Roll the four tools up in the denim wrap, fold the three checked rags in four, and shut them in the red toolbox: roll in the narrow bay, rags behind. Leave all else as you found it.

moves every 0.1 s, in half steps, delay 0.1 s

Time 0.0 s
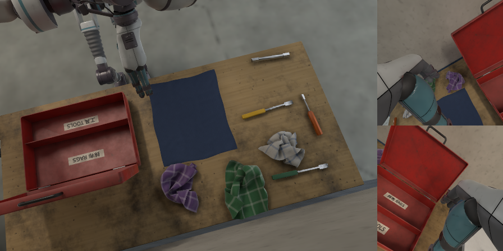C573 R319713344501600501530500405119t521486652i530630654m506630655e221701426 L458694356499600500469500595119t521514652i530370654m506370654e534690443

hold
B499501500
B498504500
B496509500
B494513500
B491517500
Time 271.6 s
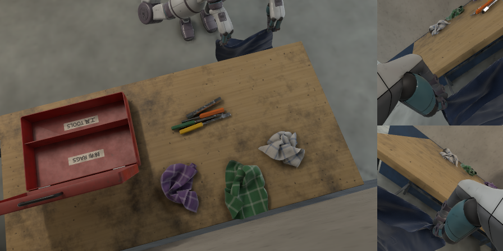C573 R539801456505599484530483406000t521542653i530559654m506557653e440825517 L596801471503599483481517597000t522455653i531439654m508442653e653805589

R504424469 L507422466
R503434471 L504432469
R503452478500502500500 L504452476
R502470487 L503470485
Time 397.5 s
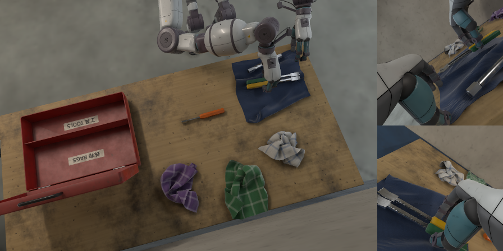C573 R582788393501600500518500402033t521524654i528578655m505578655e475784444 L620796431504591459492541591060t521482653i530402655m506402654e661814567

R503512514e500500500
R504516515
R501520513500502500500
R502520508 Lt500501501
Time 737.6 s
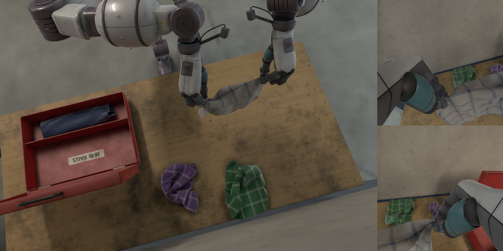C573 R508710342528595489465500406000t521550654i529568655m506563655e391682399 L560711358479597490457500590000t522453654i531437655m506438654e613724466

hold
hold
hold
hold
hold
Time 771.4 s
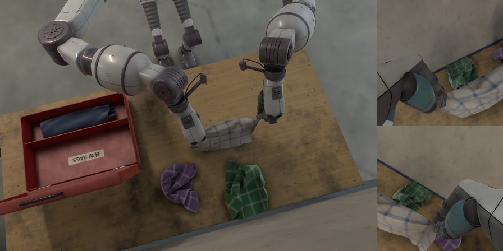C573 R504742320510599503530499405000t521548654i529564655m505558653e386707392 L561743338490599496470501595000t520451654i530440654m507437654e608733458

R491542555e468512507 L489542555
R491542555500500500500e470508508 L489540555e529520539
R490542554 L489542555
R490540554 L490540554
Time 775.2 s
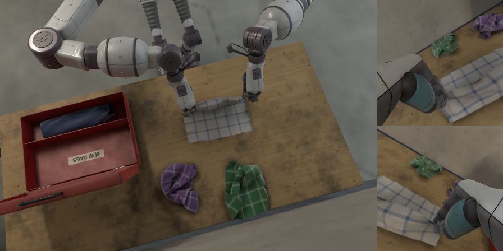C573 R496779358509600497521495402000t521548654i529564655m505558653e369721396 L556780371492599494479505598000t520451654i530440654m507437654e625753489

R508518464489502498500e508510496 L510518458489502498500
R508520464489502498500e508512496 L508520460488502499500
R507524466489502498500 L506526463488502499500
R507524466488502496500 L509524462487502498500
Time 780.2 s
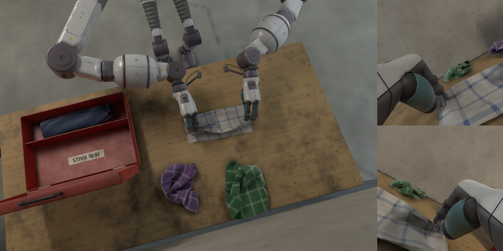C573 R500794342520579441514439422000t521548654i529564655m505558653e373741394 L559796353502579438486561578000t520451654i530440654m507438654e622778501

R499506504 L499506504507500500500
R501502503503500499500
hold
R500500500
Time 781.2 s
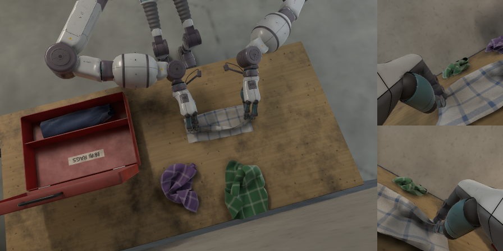C573 R500795344519582445515443419000t521548654i529564655m505558653e372741394 L559796355501581442485558580000t520451654i530440654m507438654e623775500

R495462518513500502500e489464502 L496462519513500502500
R491462523515500503500 L496462524516500501500
R492460526517500504500 L495462528518500503500
R492466529519500504500 L496466531518500503500
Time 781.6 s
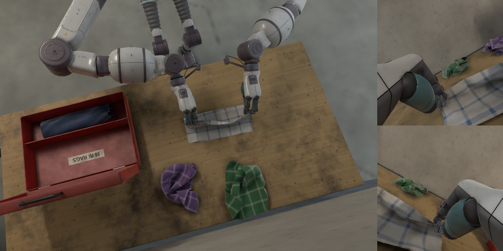C573 R498788348517586453516450415000t521548654i529564655m505558653e370734395 L558789359500587450484549585000t520451654i530440654m507438654e625769499

R494472533522498503500 L493472534519498504500
R495478535522498503500e492468504 L491478538522498503500
R492480536524498504500 L492482540524498504500
R491482538523500506500m502493496 L494480540524500504500
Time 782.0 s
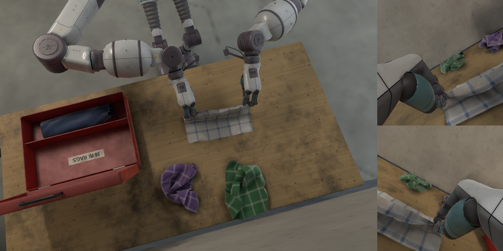C573 R497783356516593466518464409000t521548654i529565655m505557653e368729396 L556784367498593462482537591000t520451654i530440654m507437654e627763499

R491482538523500506500 L494484540524500504500e507466497
R494486537522498503500 L492488540524498504500
R493494539520498502500 L492496540522498503500
R493508541519500504500 L490504542519500504500
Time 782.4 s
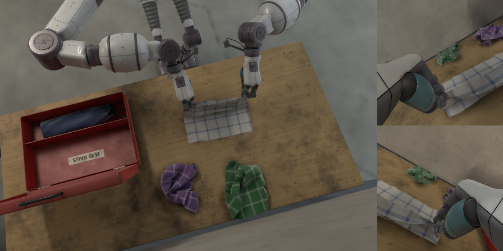C573 R495780364513597481519479404000t521549654i530565655m506558653e367724396 L555781376495597477480521596000t520451654i530440654m507437654e628756499

R493510541517500504500e504490501 L492508540517500504500
R495510538514500505500 L494510537515500503500
R496504524 L497506522
R498500506 L501500503503502499500
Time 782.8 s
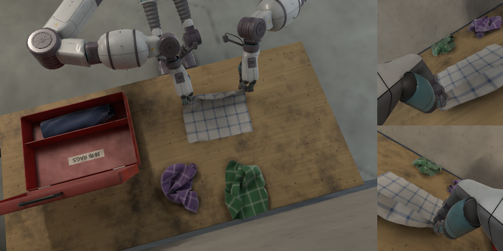C573 R494782373510599491520489403000t521549654i530565655m506558653e366723397 L553783385493599488480510597000t520451654i530440654m507437654e629755500

R501494484496502499500 L504494481496502499500
R507490468491502499500 L505488465489502498500
R509490462485502497500 L508490457485502497500
R508492460481502496500 L508492457481502496500
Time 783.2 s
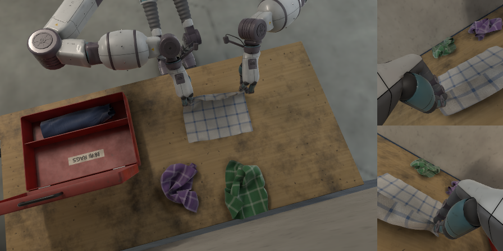C573 R494780369511599487519485403000t521549654i530565655m506558653e367723396 L554781380494599484482515597000t520451654i530440654m507437654e629755499

R507498459476502496500e504508498 L510498458476500496500e501510503
R507500459472500495500e504510498 L508500460472500495500
R507506459470500494500e504516498 L510506458469500496500
R508512460470500494500 L508510460469500496500
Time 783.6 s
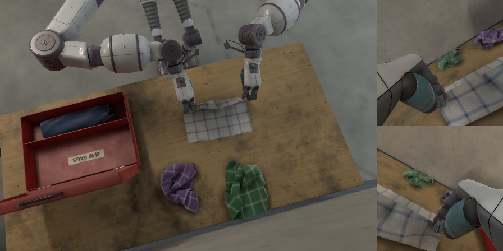C573 R496779360514595471517468407000t521549654i530565655m506558653e368725396 L556781371497595468483531593000t520451654i530440654m507437654e628757499

R507518459469500496500 L507518461469500496500
R506522460469500496500 L507522461469500496500
R506526463470500494500 L506528463469500496500
R506532467472500495500e508534496 L506530467472500495500
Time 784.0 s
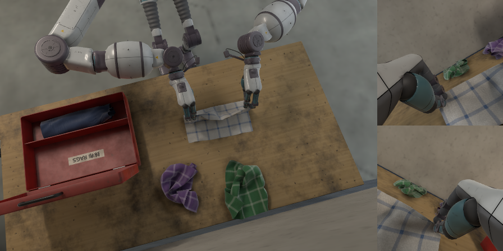C573 R498782351517586452516449415000t521549654i530565655m506558653e369730395 L558784362500586449484551585000t520451654i530440654m507437654e627765500

R505532472473500496500 L505532472475500495500
R503530478478500497500 L503530478478500497500
R503522485485500497500 L501524484484500499500
R500514490489500498500 L501516491489500498500
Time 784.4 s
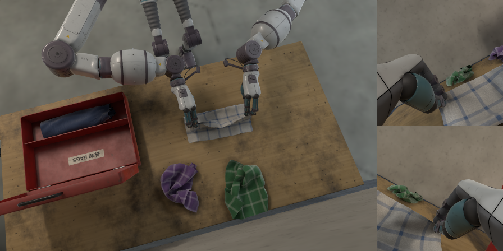C573 R499788345519576438514436425000t521549654i530565655m506558653e371737394 L559789356503576436486564575000t520451654i530440654m507438654e624775502

L501506496494500498500
R500502500
hold
hold
hold
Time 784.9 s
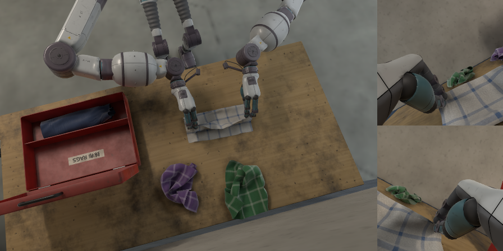C573 R499789344520574436513433427000t521549654i530565655m506558653e371740394 L559790355503574433487567573000t520451654i530440654m507438654e623778503

hold
Rt504533486i499477490 Lt505468486i498519491m500510495
Rt503521491i500488494m500501498 Lt504480491i499509495m500502497
Rt501499498i500506499m500517502 Lt502503498i500489500m499487500
R499500497t500481500i500518500m500523501 Lt502515499i501477501m500480501
Rt501477502i499519500m499521503 Lt501521501i501477501m500483501
R500500500t500480501i500517499m500515500 Li500483501m500486501
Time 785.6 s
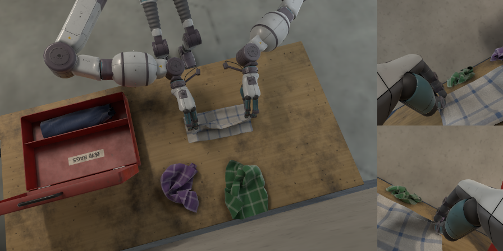C573 R499789343520574436514433427014t521542653i530576655m506576654e371740394 L559790355503574433487567573012t522457652i531426654m506423654e623778503

Rt500492500i500507499m500507500 Li499493500m500493500
Rt500498500i500501500
hold
Rt500501500i500499500
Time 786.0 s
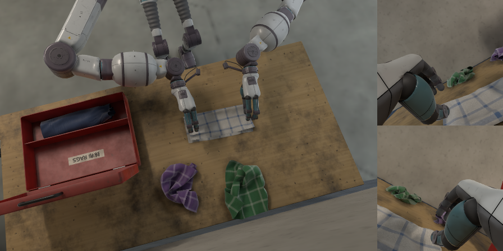C573 R499789344520574436513433427037t521529653i530587655m506586654e371740394 L559790355503574433487567573036t522470653i530414655m506414654e623778503

L501498498
R501498498
R501496496 L501496496
R501496496
R499496497 L501496496
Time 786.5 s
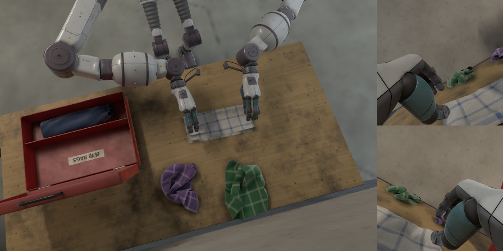C573 R499789343520574436514433427036t522530653i530586654m506586654e371740394 L559790354503574433487567573036t522471653i530414655m506414654e623778503

R501498498
R501498498
hold
hold
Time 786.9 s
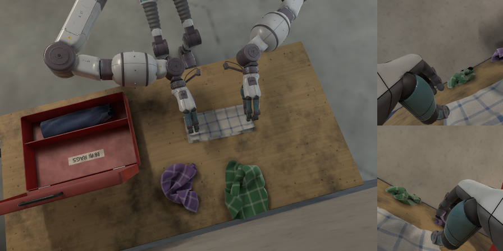C573 R499788343520574436514433427036t522530653i530586654m506586654e371739394 L559790354503574433487567573036t522471653i530414655m506414654e623778502

R498496499 L501494498e504492498
R497490501e497488501 L503490499e504488498
R496482499500498500500e493482503 L504480501e506484499
R493474500502498501500 L507474505503498499500
R487470498505494503500 L510468510506498499500
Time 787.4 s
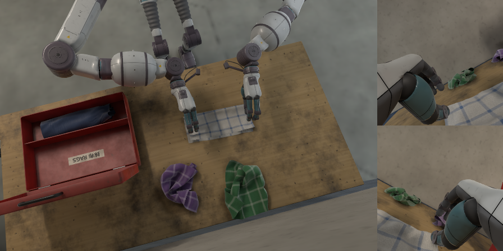C573 R499786343520574436514433427036t522530653i530586654m506586654e371737394 L559788354503574433487567573036t522471653i530414655m506414654e623776502

R481468496508490506500 L514466512510500500500
R475474495513484509500 L519468518516500501500
R470478494516478511500e443452529 L522470520522500500500
R467482494520474514500 L525472524524500500500
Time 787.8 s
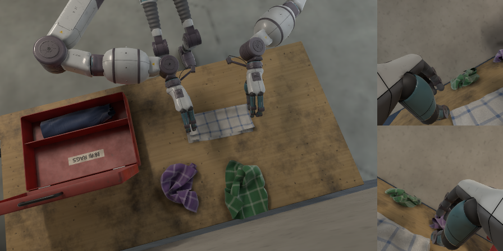C573 R495781342521578441521438425036t522530653i530586654m506586655e364732397 L562781356504578438486562577036t522471653i530414655m506414654e626769502

R466480496521474515500 L525472524524502500500e518440505
R466480496523474513500 L525470524524502500500
R466482496523474513500 L526472525524500500500
R466484493521474515500 L525474524526500501500
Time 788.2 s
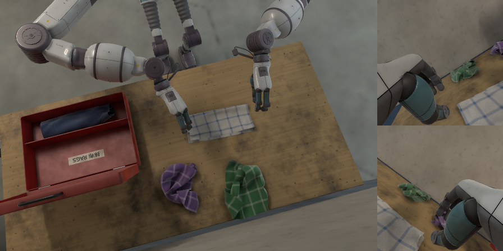C573 R489777342522587457541451423036t521530653i530586654m506586655e353722404 L567776362503587452487548586036t522471653i530414655m506414654e630758504

R467482494521474515500 L526474523526500501500
R467482494521474515500 L527474524526500501500
R469482496521474512500e488444521 L525474524524500500500
R472482495519478511500e493448517 L521474522523502499500
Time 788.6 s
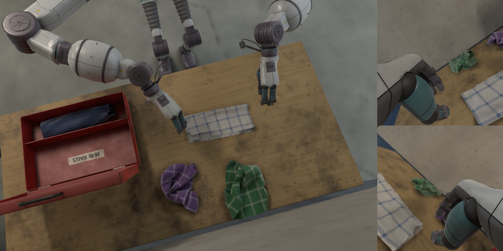C573 R482775342518595473559468426036t521530653i530586654m506586655e347713410 L572771368502595468486532594036t522471653i530414655m506414654e631750504

R475486495516480511500e499470509 L519478518520502499500
R482492497513486509500e498494503 L515486513514500500500
R489494498508490506500e498510499 L507492507509498501500
L503496502504500501500
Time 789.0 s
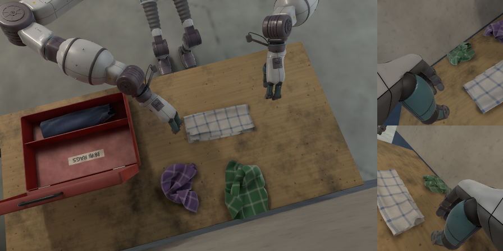C573 R477772341514598486571480433036t521530653i530586654m506586655e346706412 L576767372502598481487519597036t522471653i530414655m506414654e632745503

hold
hold
hold
L496502499501502498500t500502500i500497500m500497500
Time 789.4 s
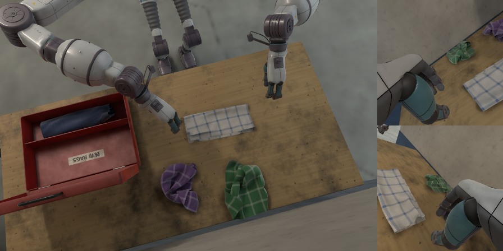C573 R476771341513598488573482434036t521530653i530586654m506586655e345708412 L576766373502598483487518598036t522471653i530414655m506414654e632744503

L491504499501508498500t500506500i500493500m500494500
L482508495503516499500t500506500m500494500
L476510493504522498500
L467512492504528498500
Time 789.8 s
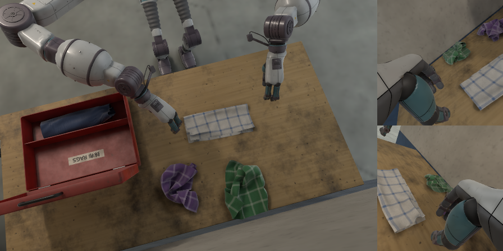C573 R476771341513598488573482434036t521530653i530586654m506586655e345708412 L574767372501599484495516599048t521476653i530408655m506408654e632745502

L463514494506532499500t500501500
L461516493506534499500e494498481
L460514492507536497500
L461514490507536497500
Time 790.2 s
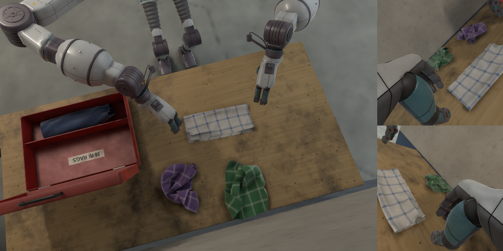C573 R476771341513598488573482434036t521530653i530586654m506586655e345708412 L566770371500599487517512598049t521477653i530407655m506407654e630745499

L461516490506534499500
L461516490506534499500
L461514490506534499500
L460514492506534499500
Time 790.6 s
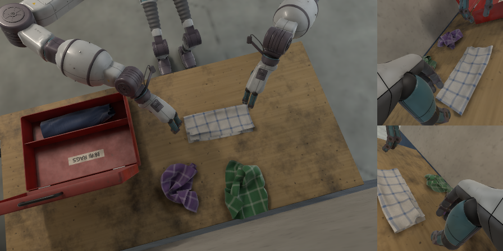C573 R476771341513598488573482434036t521530653i530586654m506586655e345708412 L558773369499600492541508591049t521477653i530407655m506407654e628746492

L460516492507534497500
L461516490507536497500
L461516490507536497500e480500459
L460516492504534498500e476504457
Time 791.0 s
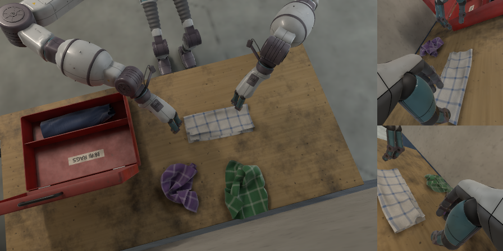C573 R476771341513598488573482434036t521530653i530586654m506586655e345707412 L550776367499600496563503578049t521477653i530407655m506407654e624748484

L460516492504534498500e473508455
L458520490504534498500e472514456
L459524489504534498500e470512455
L456530489503534499500
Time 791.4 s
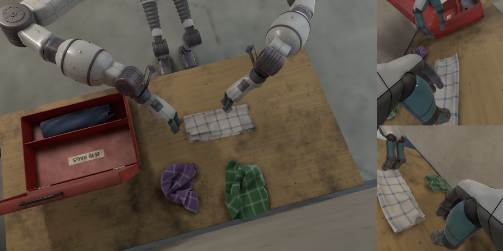C573 R476771341513598488573482434036t521530653i530586654m506586655e345708412 L540781365500600500582500558049t521477653i530407655m506407654e617750473

L457534488502534501500
L457536488500536500500
L457536488500534500500
L459534489500530500500
